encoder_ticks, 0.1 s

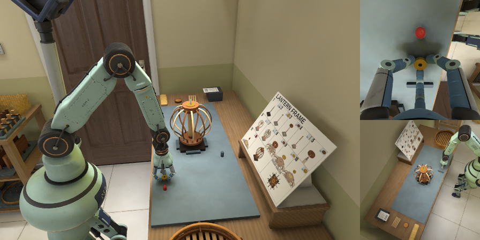R joints -11 35 127 -5 13 -134, 362 71 36, 0 0 -100, -87 50 0, 29, tips 0 -21 147, 20 12 146, -20 12 147. Torso joints 307. Base. Camera 408 -765 851, 4 85 -52, 100 -8 -5
1926,2445,3496,1987,2191,522,29,0,-21,147,20,12,146,-20,12,147,307,0,0,2048

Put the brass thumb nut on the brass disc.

1926,2445,3496,1987,2192,522,12,0,-17,147,19,10,147,-18,10,147,307,0,0,2048
